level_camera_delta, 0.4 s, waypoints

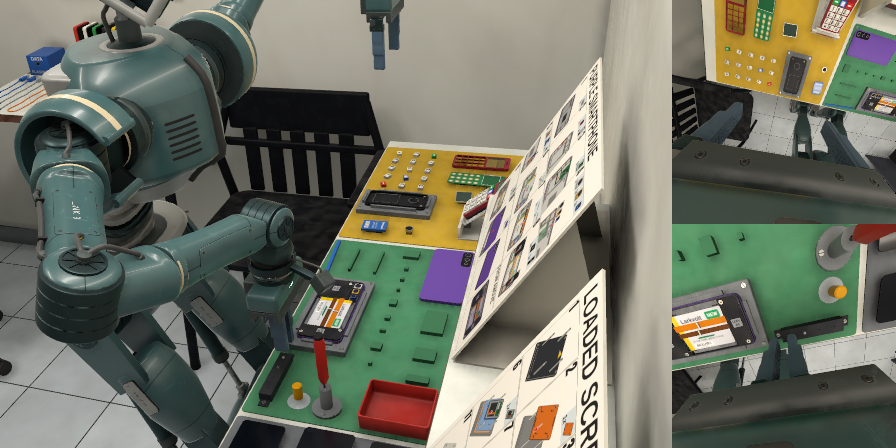R -127 714 862, 1 100 0, -29 1 -96, 12. L 70 439 1368, 0 100 0, -29 0 -96, 110. Base. Camera 759, -3 51 86, 100 7 0

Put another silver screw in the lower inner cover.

R496507490500500501500 L500500500 B499500500
